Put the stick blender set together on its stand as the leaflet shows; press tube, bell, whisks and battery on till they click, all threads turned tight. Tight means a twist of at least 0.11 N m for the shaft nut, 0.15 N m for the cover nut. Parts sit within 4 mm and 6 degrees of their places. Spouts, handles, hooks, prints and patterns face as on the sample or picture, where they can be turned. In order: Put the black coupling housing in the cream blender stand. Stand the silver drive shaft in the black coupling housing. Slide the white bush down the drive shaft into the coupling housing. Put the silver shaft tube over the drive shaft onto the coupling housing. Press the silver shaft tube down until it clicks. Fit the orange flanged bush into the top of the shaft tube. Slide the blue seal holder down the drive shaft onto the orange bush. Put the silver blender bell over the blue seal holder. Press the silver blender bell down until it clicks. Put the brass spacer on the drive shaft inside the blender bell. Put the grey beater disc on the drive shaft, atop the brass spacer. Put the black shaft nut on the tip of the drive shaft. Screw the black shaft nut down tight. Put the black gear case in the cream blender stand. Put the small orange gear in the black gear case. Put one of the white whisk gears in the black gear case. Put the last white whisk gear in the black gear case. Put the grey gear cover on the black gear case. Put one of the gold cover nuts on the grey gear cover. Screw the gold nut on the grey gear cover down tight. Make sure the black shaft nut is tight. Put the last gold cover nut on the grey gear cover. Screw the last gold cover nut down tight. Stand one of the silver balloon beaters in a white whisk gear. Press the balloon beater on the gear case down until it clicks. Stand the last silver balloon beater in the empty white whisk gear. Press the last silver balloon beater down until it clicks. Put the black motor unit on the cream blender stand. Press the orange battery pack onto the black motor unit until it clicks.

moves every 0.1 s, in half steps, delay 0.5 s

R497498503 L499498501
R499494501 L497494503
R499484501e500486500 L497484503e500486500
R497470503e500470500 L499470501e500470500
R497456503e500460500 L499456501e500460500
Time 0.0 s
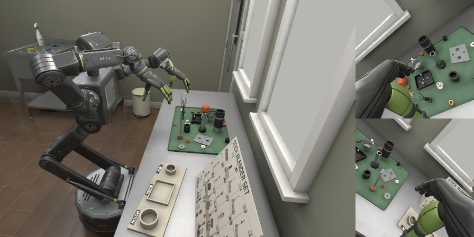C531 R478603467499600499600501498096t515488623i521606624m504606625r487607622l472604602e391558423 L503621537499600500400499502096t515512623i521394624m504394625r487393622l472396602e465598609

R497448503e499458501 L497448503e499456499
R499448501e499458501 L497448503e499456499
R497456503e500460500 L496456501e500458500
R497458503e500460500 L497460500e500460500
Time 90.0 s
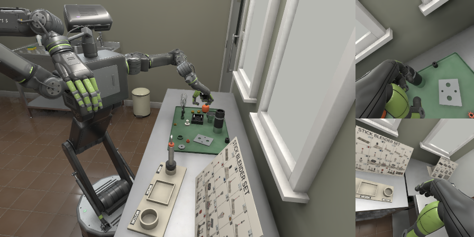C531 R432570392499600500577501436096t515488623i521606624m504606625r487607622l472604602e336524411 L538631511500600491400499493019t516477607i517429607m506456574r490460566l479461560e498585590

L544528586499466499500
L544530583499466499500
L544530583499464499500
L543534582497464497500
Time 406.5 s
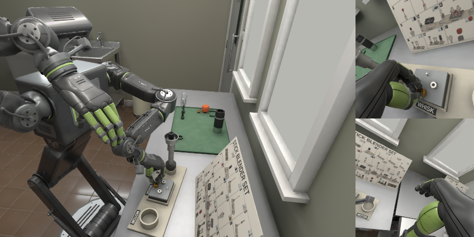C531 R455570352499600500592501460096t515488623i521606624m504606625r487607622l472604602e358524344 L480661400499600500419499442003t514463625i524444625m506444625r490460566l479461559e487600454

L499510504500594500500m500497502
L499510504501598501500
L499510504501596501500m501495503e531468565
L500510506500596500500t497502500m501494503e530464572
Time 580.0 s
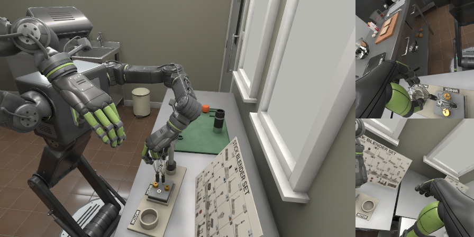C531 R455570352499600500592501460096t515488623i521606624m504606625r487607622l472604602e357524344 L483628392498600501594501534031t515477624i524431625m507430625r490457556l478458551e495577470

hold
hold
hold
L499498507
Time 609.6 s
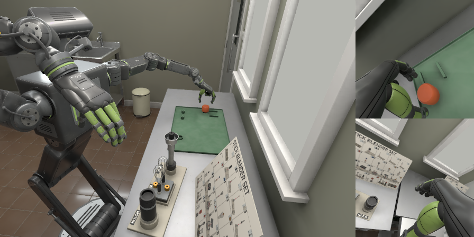C531 R455569352499600500592501460096t515488623i521606624m504606625r487607622l472604602e358524344 L554657577499600500400499501067t515495625i523413625m507413626r490459566l479461560e460586562

L500530500
L500528497
L499524499
L497520497e516502493
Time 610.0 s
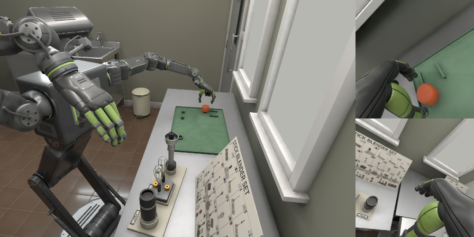C531 R455569352499600500592501460096t515488623i521606624m504606625r487607622l472604602e358524344 L554659577500600499400500502067t515495625i523413625m507413626r490459566l479461560e461587562

L497514500
L499506499
hold
hold
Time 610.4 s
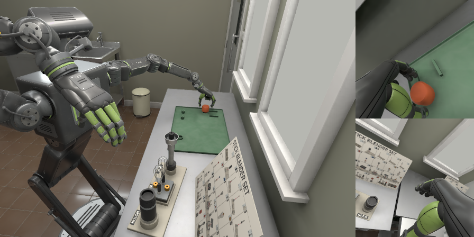C531 R455569352499600500592501460096t515488623i521606624m504606625r487607622l472604602e358524344 L554667577500600499400500502067t515495625i523413625m507413626r490459566l479461560e464589560

Lt500495500i500506500m500506500
Lt500489500i500512500m500512500
Lt500489500i500512500m500512499
Lt500490500i500506500m500506499
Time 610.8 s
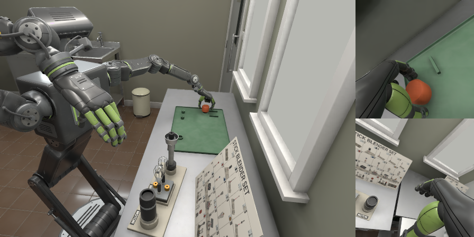C531 R455569352499600500592501460096t515488623i521606624m504606625r487607622l472604602e358524344 L554670577500600499400500502067t515495625i523413625m507413626r490459566l479461560e466589559

Lt500502500i500505500m500505500
Lt500495499i500503499m500504499l500500499
L497496500t501487498i500507499m499508498r500500497l500500497
Lt502478496i499508498m499508497
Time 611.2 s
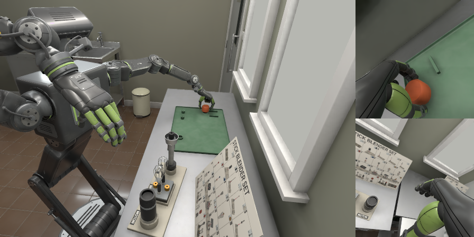C531 R455569352499600500592501460096t515488623i521606624m504606625r487607622l472604602e358524344 L554670577500600499400500502048t515486625i523423626m507423626r490459566l479461560e466589559

Lr500500497l501500497
Lt501478496i499511498m500511497r500500497l501499497
Lt501479496
Lr500500497l500500498
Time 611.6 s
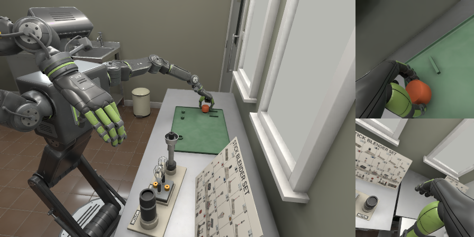C531 R455569352499600500592501460096t515488623i521606624m504606625r487607622l472604602e358524344 L554670577500600499400500502045t515486624i524425625m506425625r490459565l479461559e466589559

Lr500500497l500500498
L499492499
L499476499
L497458494r499499498l500499498
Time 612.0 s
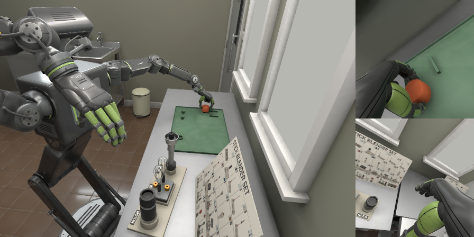C531 R455569352499600500592501460096t515488623i521606624m504606625r487607622l472604602e358524344 L554670577500600499400500502044t515484624i524425625m506425625r491460561l479460555e466589559

L496450473500504500500
L494452449500508500500
L498458422500514500500
L504464402500516500500r500498499l500499499
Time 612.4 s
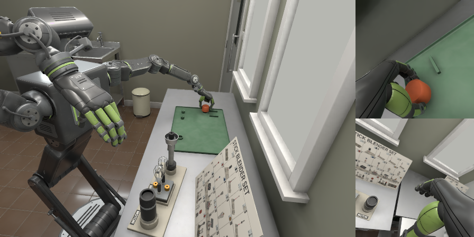C531 R455569352499600500592501460096t515488623i521606624m504606625r487607622l472604602e358524344 L555668577500600499400500502044t515484624i524425625m506425625r491460558l479460553e465588559

L510470394500516500500
L508472395500516500500
L508470395500516500500
L507472394500516500500
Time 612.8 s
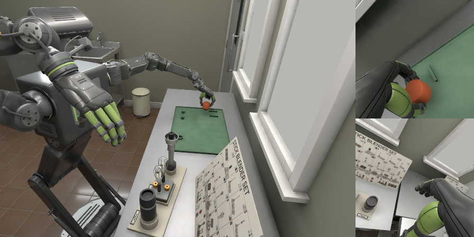C531 R455569352499600500592501460096t515488623i521606624m504606625r487607622l472604602e358524344 L554659567500600499400500508044t515484624i524426625m506425625r490459557l479459551e460585563

L505472395499516501500
L502472395499514501500
L501472394500514500500e528486480
L498472397500514500500e530484476
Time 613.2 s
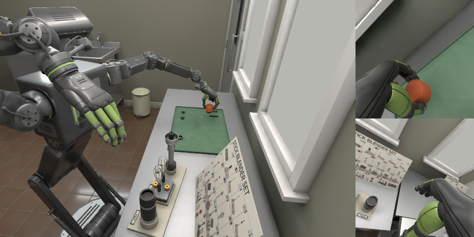C531 R455569352499600500592501460096t515488623i521606624m504606625r487607622l472604602e358524344 L556653544500600499402500520044t515484624i524425625m506425625r490457556l478458551e461585562

L497472395499512499500e531486474
L491474395500512500500e534488472
L488472395500512500500
L486472395500512500500
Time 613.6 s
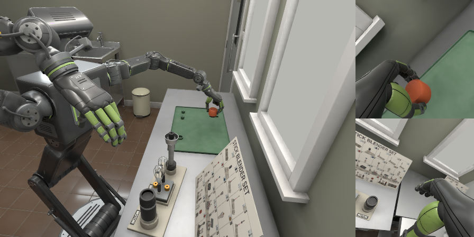C531 R455569352499600500592501460096t515488623i521606624m504606625r487607622l472604602e358524344 L557648521499600499405499531044t515484624i524426625m506425625r490457556l478458551e467583558

L484474397500512500500
L481474397500512500500
L476474397500510500500e534482460
L473474397499510499500e535476453
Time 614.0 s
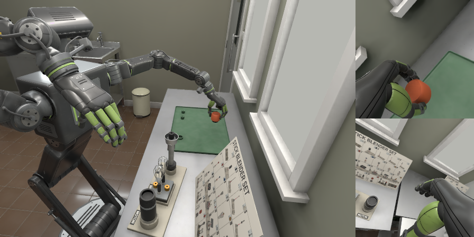C531 R455570352499600500592501460096t515488623i521606624m504606625r487607622l472604602e358524344 L556643498499600499408499540044t515484624i524426625m506425625r490457556l478458551e474580552

L471474398499510499500
L466476401499508501500
L461474400499508501500
L460478401500508500500
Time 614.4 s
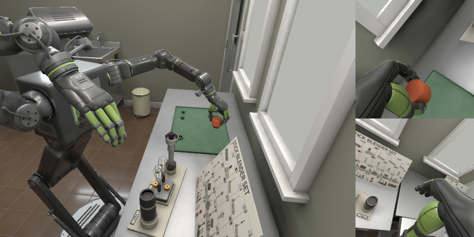C531 R455569352499600500592501460096t515488623i521606624m504606625r487607622l472604602e358524344 L552638476499600500412499547044t515484624i524426625m506425625r490457556l478458551e481577544

L457478404500508500500e527478442
L453478405500508500500e524476439
L450478408499506499500e522482435
L446480410500506500500e518480436
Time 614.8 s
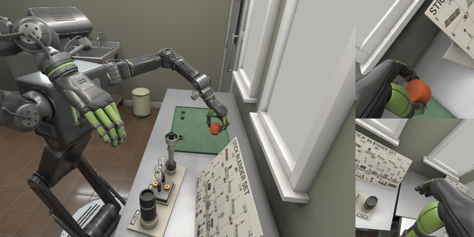C531 R455569352499600500592501460096t515488623i521606624m504606625r487607622l472604602e357524344 L545633454498600499415499553044t515484624i524426625m506425625r490457556l478458551e488573534

L443480410500506500500
L442480411500506500500
L439482414500506500500
L436484417500504500500e505482426
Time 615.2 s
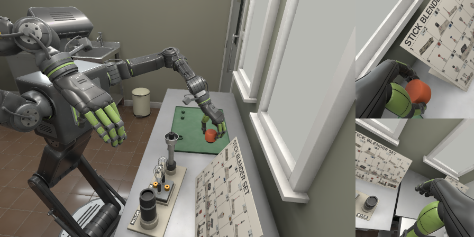C531 R455570352499600500592501460096t515488623i521606624m504606625r487607622l472604602e357524344 L536629433499600500418499558044t515484624i524426625m506425625r490457556l478458551e493569520

L435484418499504499500e501480422
L432484421499504499500e497482424
L429486421499504501500e494488418
L428490422499504501500e490492417
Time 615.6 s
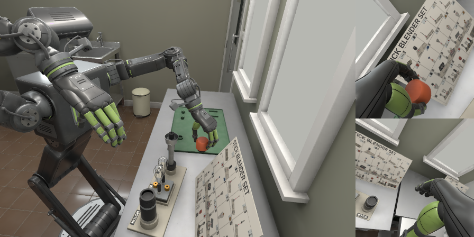C531 R455570352499600500592501460096t515488623i521606624m504606625r487607622l472604602e357524344 L523626413498600500421499562044t515484624i524426625m506425625r490457556l478458551e497565505

L426492424e486496415
L423494427500502500500e480496415
L421498427e474498412
L425504431e470500417
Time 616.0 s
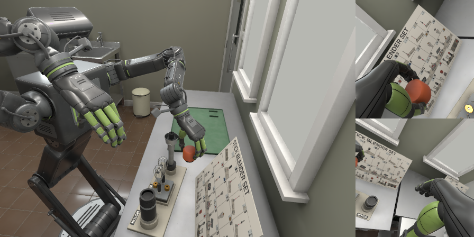C531 R455570352499600500592501460096t515488623i521606624m504606625r487607622l472604602e357524344 L508623395498600500423499564044t515484624i524426625m506425625r490457556l478458551e496561488

L428514437e470510422
L436522448499502499500e480538435
L456528465e491554455
L474528483e497552472
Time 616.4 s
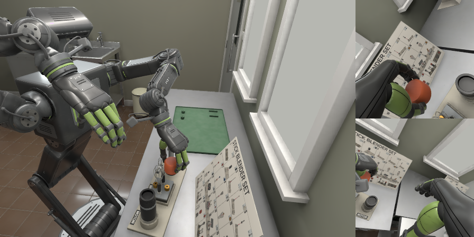C531 R455570352499600500592501460096t515488623i521606624m504606625r487607622l472604602e357524344 L492623378498600500424498565044t515484624i524426625m506425625r490457556l478458551e492560469

L490514496e500528489
Le500514494
hold
hold
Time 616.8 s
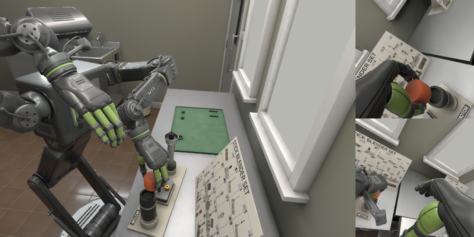C531 R455570352499600500592501460096t515488623i521606624m504606625r487607622l472604602e358524344 L478628366499600500425499566044t515484624i524426625m506425625r490457556l478458551e487567455

hold
hold
hold
L500498508
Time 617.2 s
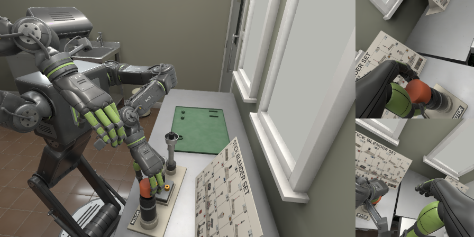C531 R455570352499600500592501460096t515488623i521606624m504606625r487607622l472604602e358524344 L477630365499600500425499566044t515484624i524426625m506425625r490457556l478458551e487571454

hold
hold
hold
L494500503
L492504503e499514493
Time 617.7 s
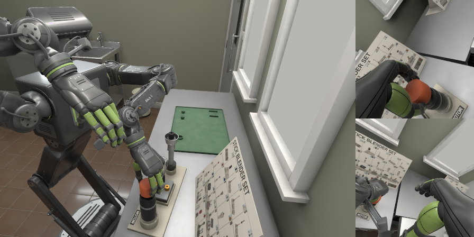C531 R455570352499600500592501460096t515488623i521606624m504606625r487607622l472604602e358524344 L477630365499600500425499566044t515484624i524426625m506425625r490457556l478458551e488571454

L494508503501500499500e500520494
L499508504e501524496
L499506504e503522500
L499506504e501520499
L499506504t500479496i498511498m500510498e500516497
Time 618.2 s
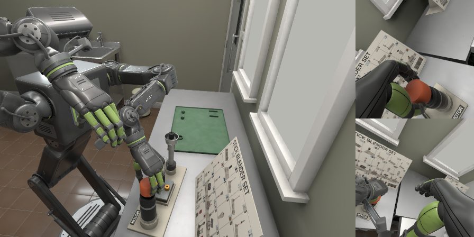C531 R455570352499600500592501460096t515488623i521606624m504606625r487607622l472604602e358524344 L477631366499600500425499566044t515484624i524426625m506425625r490457556l478458551e488572454

hold
L499504504500500500500
hold
Lt501474494i499514497m500513496l500500501
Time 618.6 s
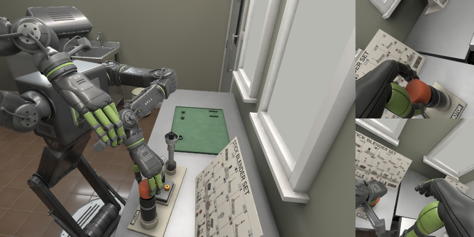C531 R455570352499600500592501460096t515488623i521606624m504606625r487607622l472604602e358524344 L476632366499600500425499566044t515484624i524426625m506425625r490457556l478458551e488576454

L500508503t503459486i498522494m500520493r500500501
L499512501t505451481i498526493m499524491e500522497
L497516503t505451480i497527492m499525491e500528497
L500516503t506451480r500500499e500528497
L499522504l501500499
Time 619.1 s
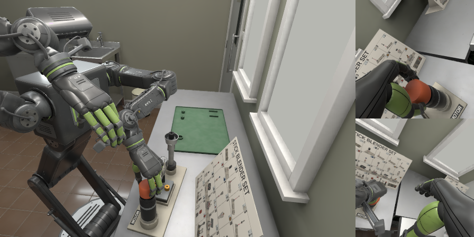C531 R455570352499600500592501460096t515488623i521606624m504606625r487607622l472604602e358524344 L476633366500600500424500566044t515484624i523426625m506425625r490457556l478458551e488577454

L500530503t506453481i498525492m499524491
L501536504t506455484i499523494m499523492
L501540504t506458485i499522494m499522492e499536499
L499542504t505459487i498521495m499521493e499540499
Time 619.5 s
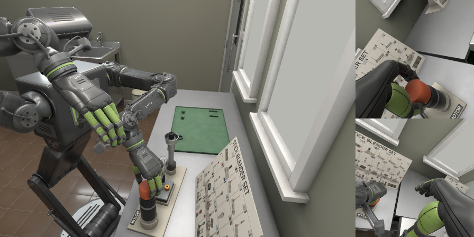C531 R455570352499600500592501460096t515488623i521606624m504606625r487607622l472604602e358524344 L476634366500600499425500566042t513483624i523426625m507426625r490457557l478458552e489581454

L499548504t505460487i498520495m499520493e497540497
L499548504t506458486i498521495m499521493
Lt506456485i498522494m499522493
Lt507453483i497523494m499523492
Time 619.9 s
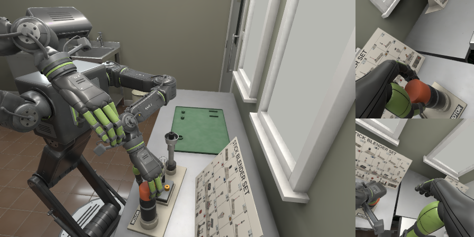C531 R454569352499600500592501460096t515488623i521606624m504606625r487607622l472604602e358524344 L476635366500600499424501565042t513484624i524427625m507426625r490457556l478458551e489584454

Lt507452482i497524493m499524492
L499544504t507451481
L499532504
L497520503t505462489i498518496m499518495
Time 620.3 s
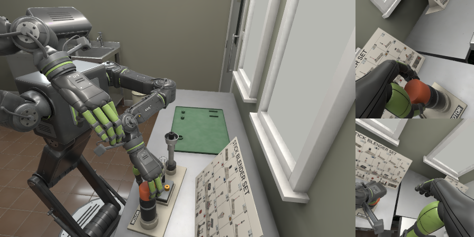C531 R454569353499600500592500460096t515488623i521606624m504606625r487607622l472604602e358524344 L477636366500600498424502565042t513484624i524427625m507427624r490457556l478458551e489587454

L499510501t501487498i499506499m500507498
L499502501t500501500i500499500m500499500
L497502503501500501500t500503500i500497500m500497500
L496498504t500504500i500495500m500495500
L497478506t502507500i500488500m500489500r500500503l500500503
L499456504t502505500i500491500r500501504l500501503
